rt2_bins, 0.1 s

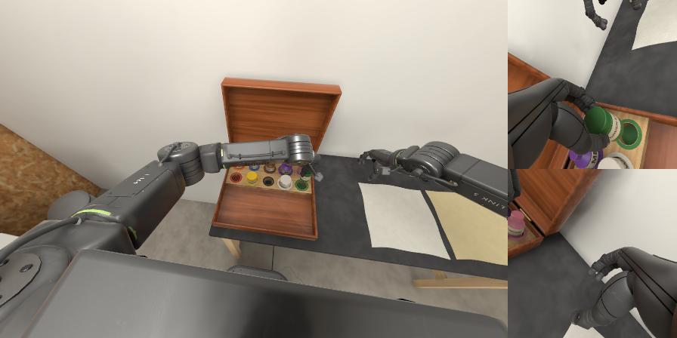R 509 -329 995, 0 0 -100, 98 19 0, 53, tips 12 6 105, 20 72 106, 5 72 105, -8 34 56, -18 33 50. L 492 -134 971, 0 1 -100, -77 63 1, 31, tips 13 -17 104, 19 -61 105, 6 -60 105, -8 -36 47, -18 -35 43. Base. Head 8 55. Camera 125 7 1479, 56 8 -82, 14 -99 0

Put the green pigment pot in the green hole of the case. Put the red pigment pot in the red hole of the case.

0 128 128 128 128 128 128 84 128 128 128 128 128 128 128 128 128 128 128 128 128 128 128 128 128 121 128 128 128 202 128 128 128 128 128 128 128 128 128 128 128 128 128 128 128 128 128 128 128 128
